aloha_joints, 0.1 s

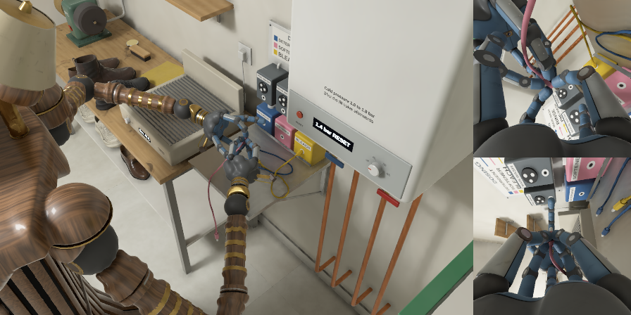R joints 52 41 -97 115 23 -11 -110, 684 129 1028, 56 83 6, -63 47 -61, 7, tips 0 -12 176, 11 -1 181, 3 14 177, -18 0 179. L joints 75 71 -106 114 -32 15 96, 701 145 1030, 51 -85 -14, -7 12 -99, 7, tips 0 12 164, 115 0 177, -2 -15 163, -116 0 177. Torso joints 308. Base. Camera 144 -917 2115, 31 64 -70, 88 -47 -4
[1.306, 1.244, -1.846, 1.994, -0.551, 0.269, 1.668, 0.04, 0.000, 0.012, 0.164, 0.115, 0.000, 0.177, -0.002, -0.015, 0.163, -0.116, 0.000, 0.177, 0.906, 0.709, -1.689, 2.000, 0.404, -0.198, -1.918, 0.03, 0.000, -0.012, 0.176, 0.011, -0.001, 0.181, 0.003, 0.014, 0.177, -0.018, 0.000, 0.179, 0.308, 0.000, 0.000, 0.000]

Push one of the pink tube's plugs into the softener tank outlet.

[1.307, 1.244, -1.847, 1.995, -0.551, 0.269, 1.668, 0.00, 0.001, -0.012, 0.140, 0.115, 0.000, 0.177, -0.002, 0.020, 0.126, -0.115, 0.000, 0.177, 0.902, 0.716, -1.692, 1.996, 0.409, -0.178, -1.917, 0.00, 0.000, 0.018, 0.152, -0.041, 0.000, 0.130, 0.000, -0.030, 0.138, 0.033, 0.000, 0.135, 0.308, 0.000, 0.000, 0.000]
